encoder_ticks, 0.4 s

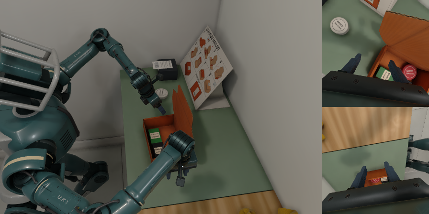R joints 110 47 -95 84 -73 97 -53, 510 -260 181, 1 11 -99, -100 -2 -1, 50. L joints 116 31 -111 104 85 -78 90, 519 137 128, 40 13 -91, 32 -95 1, 79. Torso joints 255. Base. Camera 360 -712 991, 14 69 -71, 98 -19 1
3300,2587,966,3000,1219,3152,1440,50,3371,2402,789,3227,3014,1164,3076,79,255,0,0,2048

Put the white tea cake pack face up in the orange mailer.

3301,2586,966,2998,1220,3154,1440,50,3387,2542,742,3246,2988,1151,3053,101,255,0,0,2048
